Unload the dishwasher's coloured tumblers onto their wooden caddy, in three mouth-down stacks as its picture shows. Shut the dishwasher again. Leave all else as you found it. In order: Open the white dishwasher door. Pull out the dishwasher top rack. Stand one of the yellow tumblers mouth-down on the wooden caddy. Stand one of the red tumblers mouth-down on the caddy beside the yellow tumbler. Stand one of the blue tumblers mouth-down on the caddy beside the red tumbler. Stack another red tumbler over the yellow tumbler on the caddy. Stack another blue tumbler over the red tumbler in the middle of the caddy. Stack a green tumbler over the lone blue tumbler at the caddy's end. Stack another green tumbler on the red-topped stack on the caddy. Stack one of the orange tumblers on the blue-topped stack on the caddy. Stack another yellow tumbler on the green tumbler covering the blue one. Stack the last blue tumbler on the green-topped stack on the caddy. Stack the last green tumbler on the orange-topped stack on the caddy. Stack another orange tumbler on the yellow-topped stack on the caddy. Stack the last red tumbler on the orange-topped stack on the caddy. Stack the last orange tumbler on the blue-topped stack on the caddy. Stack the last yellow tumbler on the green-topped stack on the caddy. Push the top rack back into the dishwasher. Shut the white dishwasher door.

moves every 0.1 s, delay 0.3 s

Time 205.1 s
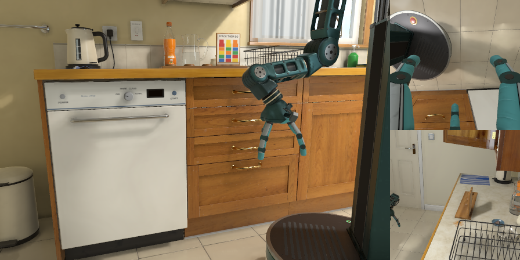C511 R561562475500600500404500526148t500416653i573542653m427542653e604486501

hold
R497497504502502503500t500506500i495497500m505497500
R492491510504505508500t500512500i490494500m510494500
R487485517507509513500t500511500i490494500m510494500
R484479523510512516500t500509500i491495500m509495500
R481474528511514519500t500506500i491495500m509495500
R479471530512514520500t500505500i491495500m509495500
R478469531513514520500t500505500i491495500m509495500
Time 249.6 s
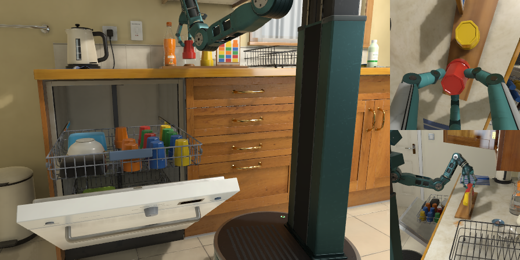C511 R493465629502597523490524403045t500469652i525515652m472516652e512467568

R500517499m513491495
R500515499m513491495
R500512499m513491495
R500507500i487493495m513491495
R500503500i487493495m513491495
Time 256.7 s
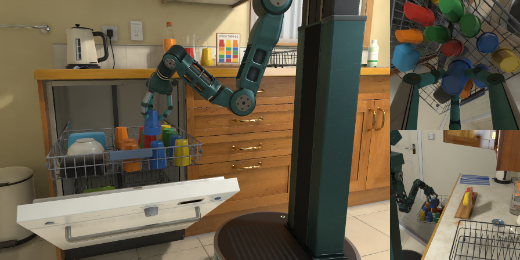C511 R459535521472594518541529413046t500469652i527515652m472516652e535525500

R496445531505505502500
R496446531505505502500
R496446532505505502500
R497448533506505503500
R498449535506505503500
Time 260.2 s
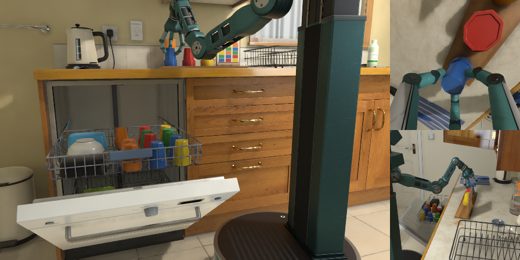C511 R470474623482595524513527405046t500469652i527515653m472516652e509476562

Rt500503499i496498499m504498499
R500499499t500499500i501500500m499500500
Rt500499500i501501500
R500497500t500498500i501501500m499501500
R500489500t500498500i502501500m498501500
R500480499t500494500i505503500m495503500
R500475494500499499500t500490500i509505500m492505500
R499475487501498499500m494504500
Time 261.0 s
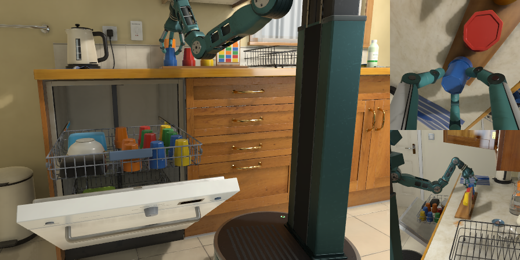C511 R470473622482595524513526404050t500467652i529517653m470517653e509476562

R495485474503497500500
R492498461504496501500
R490512450504495501500
R489521446504495500500
R489527444504495500500
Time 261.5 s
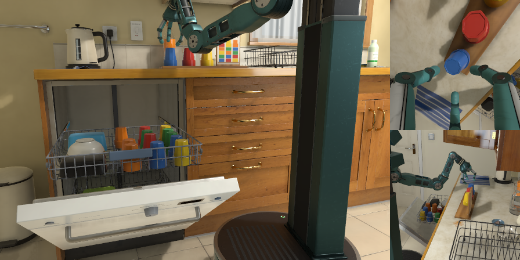C511 R469463615481595526517529406069t500457652i537522653m463521653e505470561

R490529444504494500500
R492530445503494500500
R493530445502493500500
R494530445502493499500
R495531446502492498500
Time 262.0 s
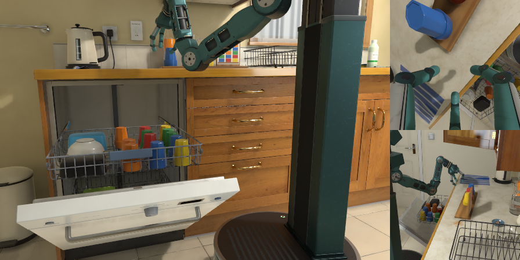C511 R462475586477592532525537411070t500457652i538522653m463521653e500488542

R496535450502491496500
R496541456502490494500
R495548463502490492500
R494553470501490491500
R493556475501490491500
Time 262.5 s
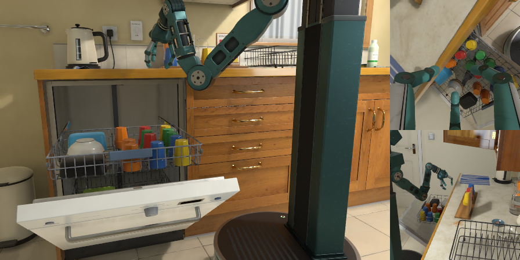C511 R459490561475591533538540416070t500457652i538522653m463521653e504505520

R493558477501489492500
R494559478501489492500
R494558479501490493500
R495557482501491494500
R496555486501493495500
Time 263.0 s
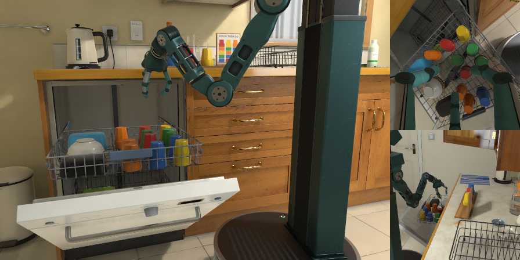C511 R456521544485594531560534428070t500457652i538522653m463521653e520519508

R498548491500496497500
R499537495500498499500
R500521499
hold
hold
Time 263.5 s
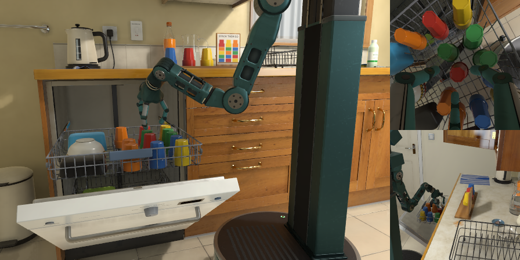C511 R454549536490595531572528436070t500457652i538522653m463521653e532524504

R500499500
R500501500t500502500i497498499m503498500
R499507500t500505500i495497499m505497500
R499514501500500499500
R499519501t500505500i496498500m505497500
R500521500t500505500i496498500m505497500
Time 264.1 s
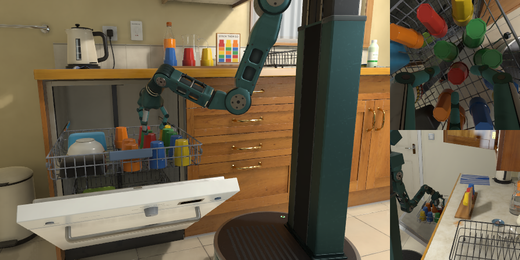C511 R454553536490594531572529437069t500457652i537522653m463521653e534525504

R500518500t500505500i496498500m505497500
R500513500t500505500i496498500m505497500
R500507500t500505500i496498500m505497500
Rt500505500i496498500m505497500
Rt500502500i497499500m503498499
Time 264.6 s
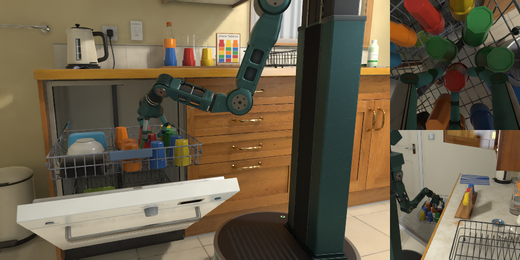C511 R453562536491595531572528437053t500465652i531518652m471517653e536526503

Rt500506498i492495498m508495497
Rt500510496i487492495m513492494
Rt500511496i486492494m514492494
hold
R500499500i487492495
R500493500
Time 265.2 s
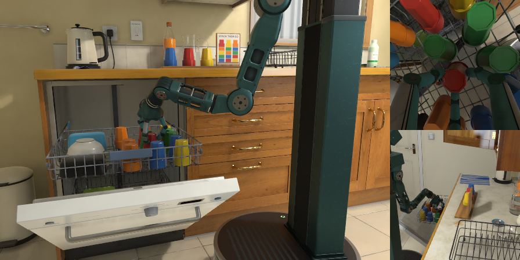C511 R453564536491595531572528437046t500468652i528516652m475515652e536526503

R500484500
R499471500
R500460501
R500448502500502500500
R501441503500504500500
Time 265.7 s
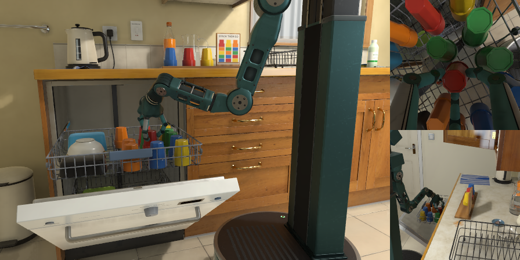C511 R453559536491595531572528437045t500469652i528516652m475515652e536526503

R504437508501509501500
R507437513502514502500
R509437517503519502500
R510438519504522502500
R510439520505523503500
